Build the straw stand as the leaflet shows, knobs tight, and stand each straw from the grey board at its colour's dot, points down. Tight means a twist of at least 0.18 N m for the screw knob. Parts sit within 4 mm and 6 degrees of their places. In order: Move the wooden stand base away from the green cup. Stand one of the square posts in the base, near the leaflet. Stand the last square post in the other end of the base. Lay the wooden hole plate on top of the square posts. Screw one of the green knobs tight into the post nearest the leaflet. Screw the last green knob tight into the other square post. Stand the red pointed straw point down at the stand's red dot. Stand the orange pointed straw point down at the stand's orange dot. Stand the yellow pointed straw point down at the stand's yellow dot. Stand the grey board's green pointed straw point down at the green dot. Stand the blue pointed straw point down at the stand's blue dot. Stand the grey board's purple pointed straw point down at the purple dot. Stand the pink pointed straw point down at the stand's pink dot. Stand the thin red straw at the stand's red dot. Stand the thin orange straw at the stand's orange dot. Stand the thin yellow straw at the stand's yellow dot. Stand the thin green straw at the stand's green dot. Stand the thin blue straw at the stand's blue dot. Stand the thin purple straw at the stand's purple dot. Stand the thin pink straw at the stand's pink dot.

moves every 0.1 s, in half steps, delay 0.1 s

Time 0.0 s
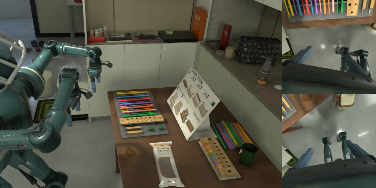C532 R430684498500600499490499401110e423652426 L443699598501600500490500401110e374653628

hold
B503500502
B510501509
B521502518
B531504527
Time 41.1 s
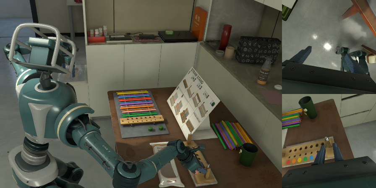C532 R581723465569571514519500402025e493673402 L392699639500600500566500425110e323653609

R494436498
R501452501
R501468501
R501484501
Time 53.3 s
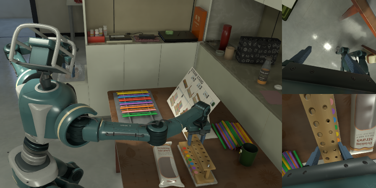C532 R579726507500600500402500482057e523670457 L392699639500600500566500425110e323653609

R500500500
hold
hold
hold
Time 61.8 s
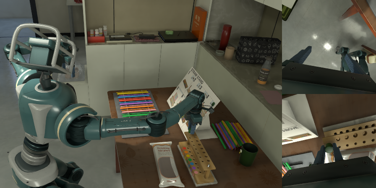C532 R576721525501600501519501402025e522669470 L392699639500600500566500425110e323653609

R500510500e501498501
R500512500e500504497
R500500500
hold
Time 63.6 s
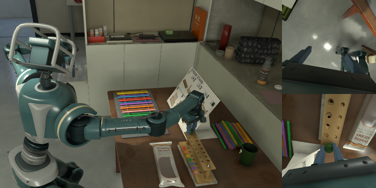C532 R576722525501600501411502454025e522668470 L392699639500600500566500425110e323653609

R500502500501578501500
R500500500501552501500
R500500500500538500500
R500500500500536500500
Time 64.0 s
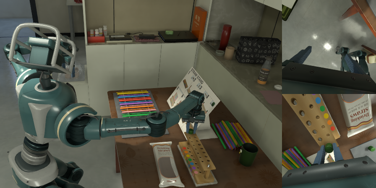C532 R576722524502600501401501512025e523669469 L392699639500600500566500425110e323653609

R500500500501536501500
R500500500501540501500
R499500501501566501500
R499502501501594501500e500492500 Le501500499
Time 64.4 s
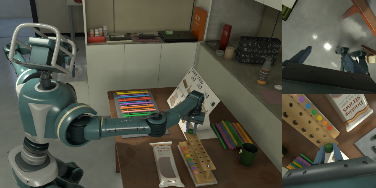C532 R576722524501600501411501546025e522669469 L392699639500600500566500425110e323653609

R499502501501606501500
R499500501501608501500
R499500501501608501500
R499502501503610500500
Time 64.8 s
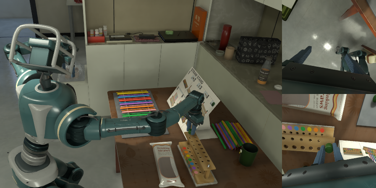C532 R575722524501600501471500596025e522668469 L392699639500600500566500425110e323653609

R499502501503608500500
R501502501504608501500
R501502501503608503500
R500500503501608501500
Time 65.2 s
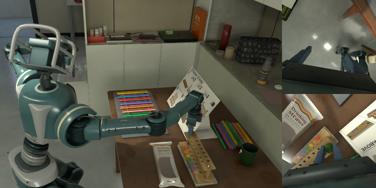C532 R575722525502600501542498591025e522668469 L392699639500600500566500425110e323653609

R500500503503610500500
R501502501503602500500
R501502501503568500500
R501502501501532501500
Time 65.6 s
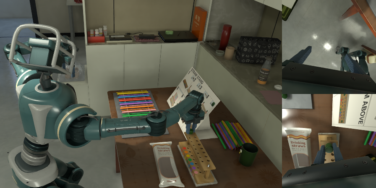C532 R575722525501600501596498527025e522668470 L392699639500600500566500425110e323653609

R501500501501516501500
R500500500501514499500
R500500500501514499500
R501502501500512500500
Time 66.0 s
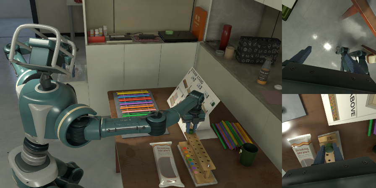C532 R575722525501600501599498515025e522668470 L392699639500600500566500425110e323653609

R501502501
hold
hold
R500502500501488499514
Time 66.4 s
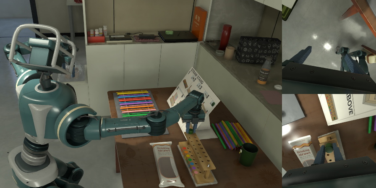C532 R575722525501600501600499509025e522668470 L392699639500600500566500425110e323653609

R500502500501470499510
R501500499500438500500
R501498499499412499500
R500500500499400499500
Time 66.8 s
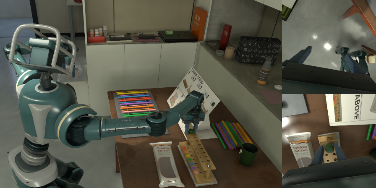C532 R575722525501600501594498534035e522668470 L392699639500600500566500425110e323653609

R500500500499398499500
R500500500499398499500
R500500500499398499500
R500500500499398499500
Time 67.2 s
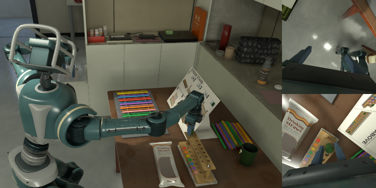C532 R575722525502600501544498590035e522668469 L392699639500600500566500425110e323653609

R500500500499398499500
R500500500499398499500
R500500500499400499500
R500500500499398499500
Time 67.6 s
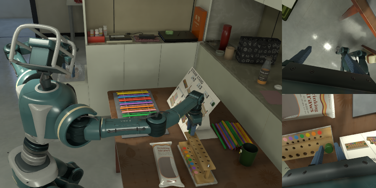C532 R575722525502600501468499595035e522669469 L392699639500600500566500425110e323653609

R500500500499398499500e502492504
R500500500499398499500
R500500500499398499500
R500500500499398499500
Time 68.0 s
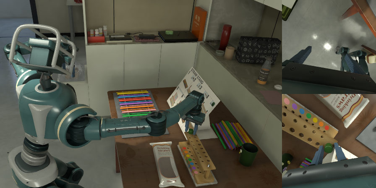C532 R575722525501600501411501546035e522668470 L392699639500600500566500425110e323653609

R500500500499398499500
R500500500499398499500
R500500500499396499500
R500500500499398499500
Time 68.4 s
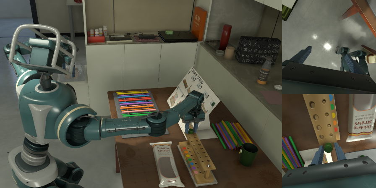C532 R575722525502600501408502461035e522668469 L392699639500600500566500425110e323653609

R500500500499398499500
R500500500499398499500
R500500500497396500500
R500500500497398500500
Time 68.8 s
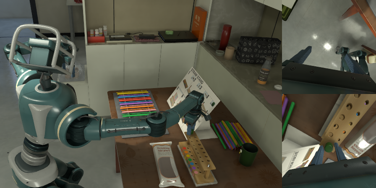C532 R575722525502600502453502412035e522669469 L392699639500600500566500425110e323653609

R500500500499402499500
R500500500499424499500
R500500500499450499500
R500500500500476500500
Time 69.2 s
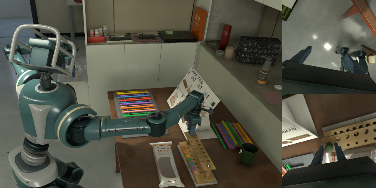C532 R575722525502600501524501403035e522669470 L392699639500600500566500425110e323653609

R500500500500494500500
hold
R500500500500500500500
hold
R500500500500502500484
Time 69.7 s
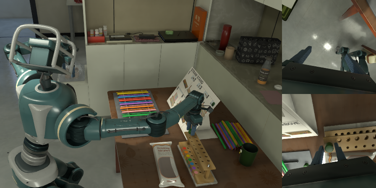C532 R575722525502600501531501405035e522669470 L392699639500600500566500425110e323653609

R503500500500514500500
R503500500500530500500
R500500500501560501500
R500502500501590501500
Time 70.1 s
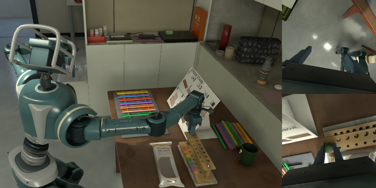C532 R576722525501600501506501400025e522669470 L392699639500600500566500425110e323653609

R500502500501602501493
R500502500501604501504
R499502501503602500500
R499502501503598500500e500492494
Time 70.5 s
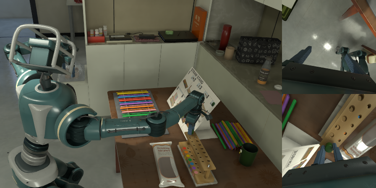C532 R576722525501600501442501419025e522669470 L392699639500600500566500425110e323653609

R501502501501574501500
R501500501501548501500
R500500500503536500500
R500500500503534500500
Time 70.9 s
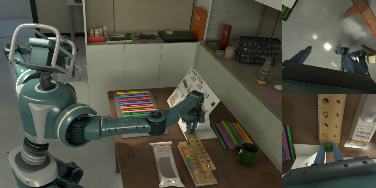C532 R576722525502600501408502460025e522668470 L392699639500600500566500425110e323653609

R500500500501534501500
R501500501500540500500
R501500501500564500500
R500502500503584500500
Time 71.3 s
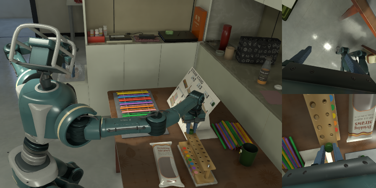C532 R576722525501600500400501495025e522668471 L392699639500600500566500425110e323653609

R500502500503570500500
R500500500503548500500
R499500501500536500500
R499500501500534500500
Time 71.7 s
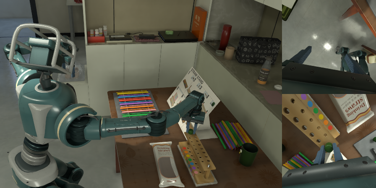C532 R576722525502600501406501533025e522668470 L392699639500600500566500425110e323653609

R500502500501534501500
R500502500501538501500
R500502500501562501500
R499502501503584500500
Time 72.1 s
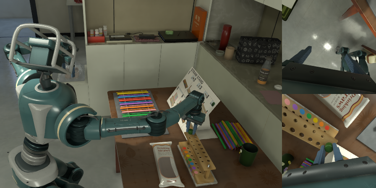C532 R576722525501600501425501566025e522668470 L392699639500600500566500425110e323653609

R499502501503572500500
R501500501501548501500
R501500501501538501500
R499502501503534500500
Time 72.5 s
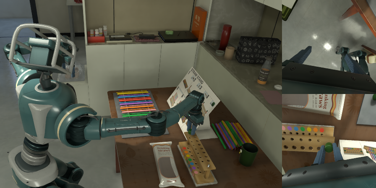C532 R576722525501600500457500590025e522668470 L392699639500600500566500425110e323653609

R499500501503534500500
R501500501501538501500
R501502501501562501500
R499502501503584500500
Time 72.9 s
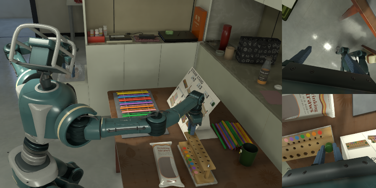C532 R576722525501600500486500599025e522668470 L392699639500600500566500425110e323653609

R499502501503572500500
R501500501503548500500
R501500501503538500500
R500502503503536500500
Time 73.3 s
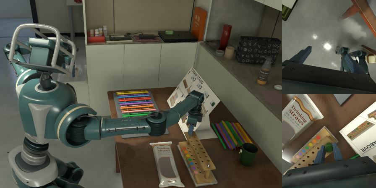C532 R576722525502600500533499594025e522668470 L392699639500600500566500425110e323653609

R500502503503534500500
R501502501503538500500
R501502501503562500500
R501502501503584500500
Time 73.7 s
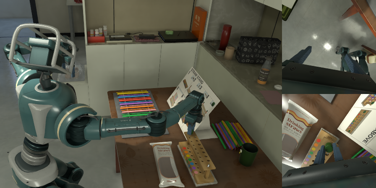C532 R576722525501600501567499574025e522668470 L392699639500600500566500425110e323653609

R501502501503572500500
R501502501503548500500e500492497
R501502501500536500500
R501500501500534500500
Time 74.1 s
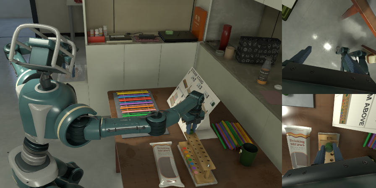C532 R576722525501600501590498543025e522668470 L392699639500600500566500425110e323653609

R501500501501534499500
R501502501503534500500
R501502501503536500500
R501500501501536499500
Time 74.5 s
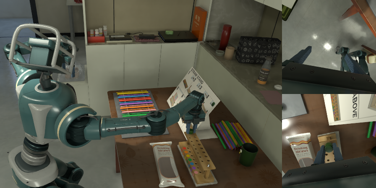C532 R576722525501600501598499518025e522667470 L392699639500600500566500425110e323653609

R500500500501522499500
hold
hold
R501500501500488500515
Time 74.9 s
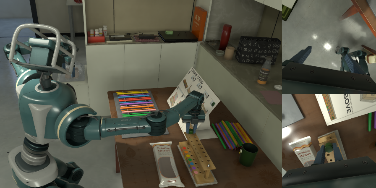C532 R576722525502600501600498504025e522667469 L392699639500600500566500425110e323653609

R501500501500468500510
R500502500499436499500
R500502500499410499500
R500500500499398499500
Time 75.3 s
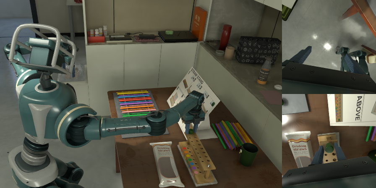C532 R576722525501600501588498547035e522668470 L392699639500600500566500425110e323653609

R500500500499394499500
R501500499499392499500
R501500499499394499500
R500500500499394499500
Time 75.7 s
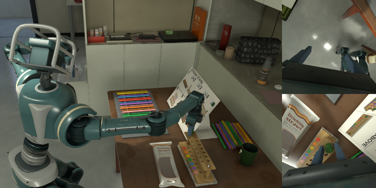C532 R576722525501600501536498593035e522668470 L392699639500600500566500425110e323653609

R500500500499396499500
R500500500499392499500
R500500500499394499500
R500500500499394499500
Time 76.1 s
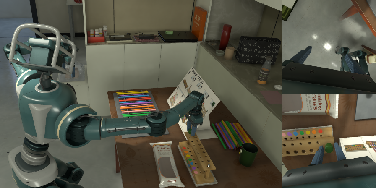C532 R576722525501600501458499591035e522668470 L392699639500600500566500425110e323653609

R500500500499394499500
R500500500499394499500
R500500500499394499500
R500500500499396499500
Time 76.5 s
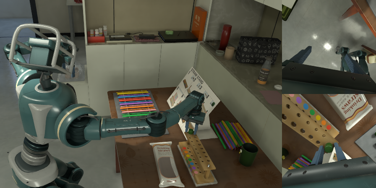C532 R576722525502600501405501532035e522669470 L392699639500600500566500425110e323653609

R500500500499394499500
R500500500499394499500
R500500500499394499500
R500500500499394499500
